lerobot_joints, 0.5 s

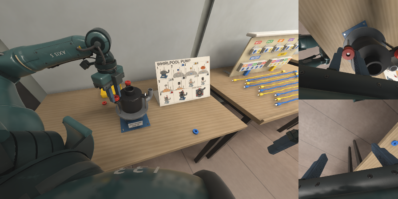R joints -27 133 25 119 -60 66 -138, 383 -279 206, 0 0 -100, 0 100 0, 110. L joints 125 80 -107 128 -74 101 142, 322 325 233, 0 0 -100, 100 5 0, 29. Torso joints 330. Base. Head 29 41. Camera 103 41 506, 66 36 -66, 48 -88 0
{"right_j1.pos": -27.3, "right_j2.pos": 132.6, "right_j3.pos": 25.0, "right_j4.pos": 119.2, "right_j5.pos": -59.8, "right_j6.pos": 65.5, "right_j7.pos": -138.0, "right_grip.pos": 100, "left_j1.pos": 125.0, "left_j2.pos": 79.9, "left_j3.pos": -106.6, "left_j4.pos": 127.9, "left_j5.pos": -74.3, "left_j6.pos": 100.7, "left_j7.pos": 141.5, "left_grip.pos": 26, "t1.pos": 329.8, "forward.pos": 0.0, "left.pos": 0.0, "turn_left.pos": 0.0, "pan.pos": 28.6, "tilt.pos": 41.3}

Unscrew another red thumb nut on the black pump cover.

{"right_j1.pos": -27.3, "right_j2.pos": 132.6, "right_j3.pos": 25.0, "right_j4.pos": 119.2, "right_j5.pos": -59.8, "right_j6.pos": 65.5, "right_j7.pos": -138.0, "right_grip.pos": 100, "left_j1.pos": 124.9, "left_j2.pos": 79.8, "left_j3.pos": -106.6, "left_j4.pos": 127.8, "left_j5.pos": -74.3, "left_j6.pos": 100.6, "left_j7.pos": 141.6, "left_grip.pos": 36, "t1.pos": 329.8, "forward.pos": -0.1, "left.pos": -0.1, "turn_left.pos": 0.0, "pan.pos": 28.5, "tilt.pos": 41.3}
